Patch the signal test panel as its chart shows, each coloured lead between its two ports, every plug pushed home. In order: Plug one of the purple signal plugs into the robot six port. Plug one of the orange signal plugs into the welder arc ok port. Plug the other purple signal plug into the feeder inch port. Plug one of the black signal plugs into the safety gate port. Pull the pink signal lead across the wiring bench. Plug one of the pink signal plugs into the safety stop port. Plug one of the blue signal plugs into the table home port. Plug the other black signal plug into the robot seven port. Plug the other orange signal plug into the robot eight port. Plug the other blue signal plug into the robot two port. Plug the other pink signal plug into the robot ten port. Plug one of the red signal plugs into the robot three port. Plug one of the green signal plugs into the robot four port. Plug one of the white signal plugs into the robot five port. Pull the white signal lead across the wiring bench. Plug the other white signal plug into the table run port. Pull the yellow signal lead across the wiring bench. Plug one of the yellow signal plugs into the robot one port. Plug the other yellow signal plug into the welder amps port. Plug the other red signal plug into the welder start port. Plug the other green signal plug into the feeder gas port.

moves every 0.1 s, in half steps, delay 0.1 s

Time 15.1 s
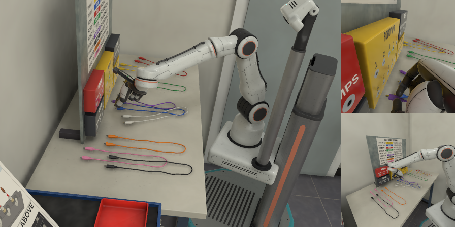C534 R463715586453588504510500600000t525552654i526580657m509565588r486561579l469560572e587632586

R484500501
R484498501
R487496500
R488498501
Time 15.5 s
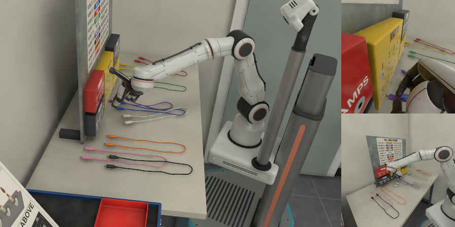C534 R460716586454588505511500599000t525552654i526580657m509565588r486561579l469560572e583634585

R490498502
R495498502
R496498503t502508496i501492496m500499501
Rt502509495i501491495
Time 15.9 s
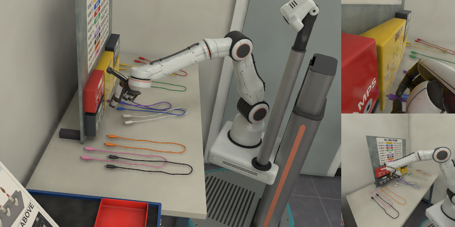C534 R458716586454588505511500599000t525552654i526580657m509565588r486561579l469560572e582635585

Rt502511495i502490495
Rt502513494i502489494
Rt503516492i503485492
Rt504522488i504480488
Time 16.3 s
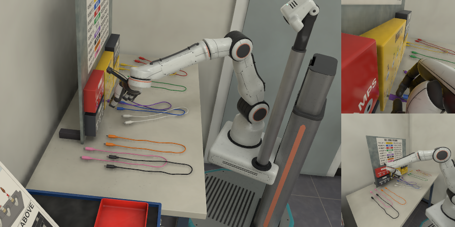C534 R457716586453588505511500599000t524552654i526579657m509564589r486561579l469560572e582635585

R497498501t504523488
Rt504524487i504479487
R496496500i504478487
R493496501
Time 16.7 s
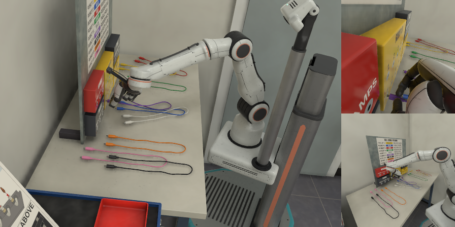C534 R457716586453588505511500599000t524553654i527579657m509564589r486561579l469560572e582635585

R491496500
R488498501
R487498500
R485498499
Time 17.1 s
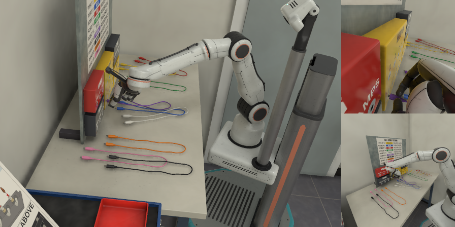C534 R457716586454588505511500599000t524553654i526579657m509564589r486561579l469560572e581635584

R487498500
R486498502
R482498500
Rt505522488i505477486
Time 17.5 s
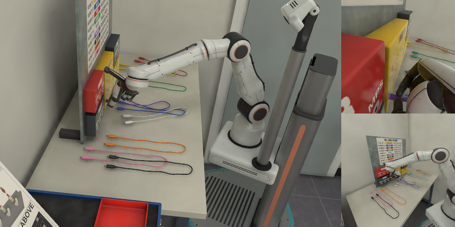C534 R455716586453588505511501599000t523553654i526580657m509564589r486561579l469560572e579636584

hold
R500500500500500500500
hold
hold
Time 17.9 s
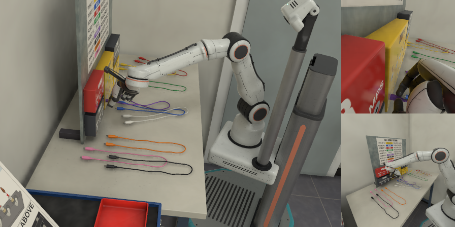C534 R455715586453588505511501599000t523553654i526580657m509564589r486561579l469560572e580636584

hold
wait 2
R498498499501498498500t503514493i503486492
Rt500502499i500497499
R501498498t500499500i500501500
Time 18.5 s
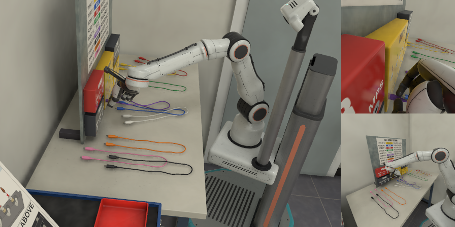C534 R455715586454589505511500599000t523553654i526580657m509564589r486561579l469560572e580636584

R503500499t500498500i500501500
Rt500498500i500501500
R504498500t500497500i500502500
R519488498t500494500i499507499m500499505r500498503l501498503
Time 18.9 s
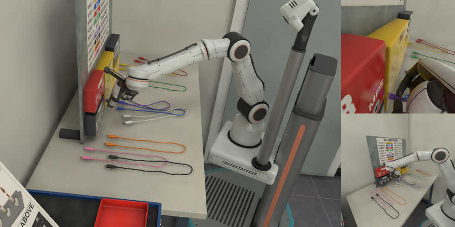C534 R456715586454589505511500599000t523551654i526582657m509564589r486561579l469560572e580636584

R537478493t501495500m500499508r500496505l500498505
R547470472501500503500m500500508r500497509l501497508
R549470446501498503500i500500501m500500509r500499506l501498506
R539480421i500499500m500500503r500500503l500500504
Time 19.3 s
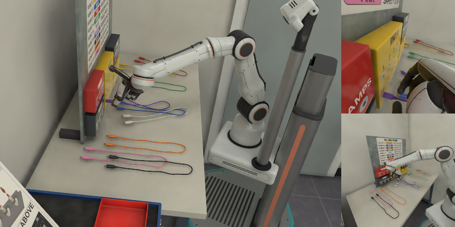C534 R462712583453588505511500599009t524546654i525589656m509563597r486557586l469557578e585633585

R529490405500496500500m500500503r500500503l500500502
R521498397500496500500m500500503l501500502
R521502399499496502500i500499500m500499504r500500503l501500502
R522516400499494502500t501500500m500500503r500500503l501500502
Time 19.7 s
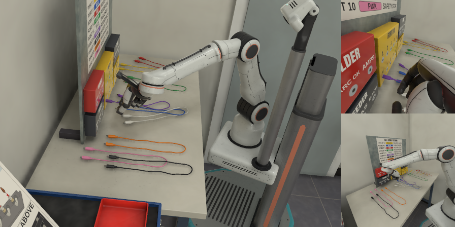C534 R468709563452588504508499600009t524545654i525588656m509562602r486557591l469556582e587633579

R521530408499494502500
R509554436499496502500l500499501
R494570466499496502500
R487564489
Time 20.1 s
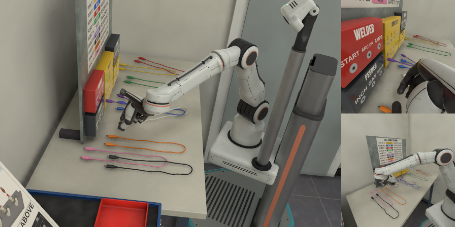C534 R472716544450587504506499600009t524545654i525588657m509562605r486557593l470556584e584637571

R487544498
R492522503
hold
hold
